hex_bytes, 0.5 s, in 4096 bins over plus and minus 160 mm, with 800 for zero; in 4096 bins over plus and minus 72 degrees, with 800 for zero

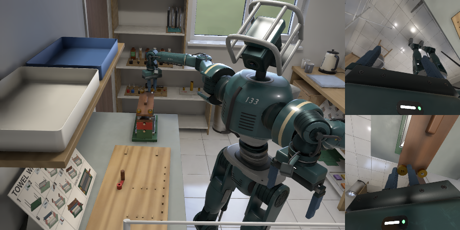R -95 679 1619, 0 100 0, -85 1 -52, 26. L 322 517 555, 0 100 0, -53 0 85, 110. Base. Camera 887, 2 47 88, 100 -4 0

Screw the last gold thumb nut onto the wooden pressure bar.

8007FD832800800800FFF800800800800800800000800800800
